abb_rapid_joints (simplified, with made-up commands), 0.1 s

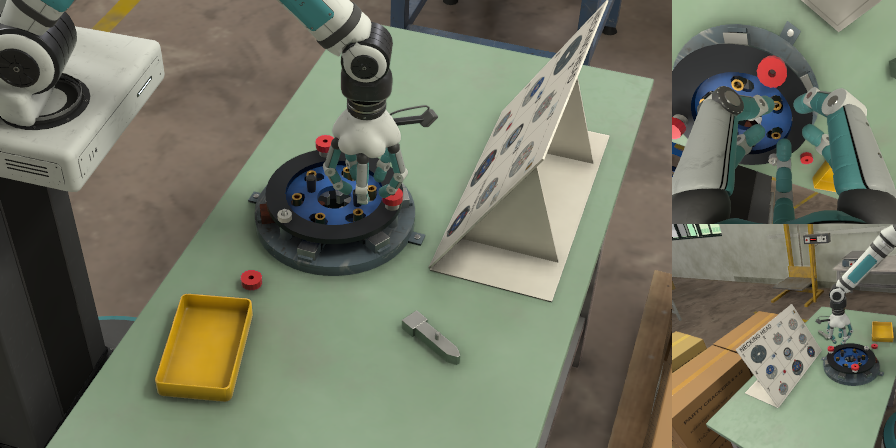R joints -12 29 108 0 43 127, 560 102 931, -1 -1 -100, -43 -90 1, 44, tips 0 -30 146, 29 -9 147, 17 24 147, -18 24 146, -29 -10 146. Torso joints 698. Base. Camera 963 -1196 2108, -24 69 -68, 95 31 -2
MoveAbsJ [-11.6,29.4,107.9,-0.3,43.1,127.4], v10, fine, tool0;
g_MoveTo 44.2;
Set_thumb [0.0,-30.2,146.1];
Set_index [29.0,-9.5,146.6];
Set_middle [17.5,24.2,146.5];
Set_ring [-17.7,24.4,146.3];
Set_little [-28.7,-9.6,146.1];
Set_torso [698.4];
Set_base [0.0,0.0,0.0];

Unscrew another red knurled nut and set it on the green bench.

MoveAbsJ [-13.5,32.6,102.3,0.2,44.8,152.4], v300, fine, tool0;
Set_thumb [0.0,-30.3,146.1];
Set_index [28.9,-9.4,146.6];
Set_middle [17.7,24.2,146.7];
Set_ring [-17.9,24.6,146.4];
Set_little [-28.5,-9.3,146.1];
Set_base [-0.1,0.1,0.0];
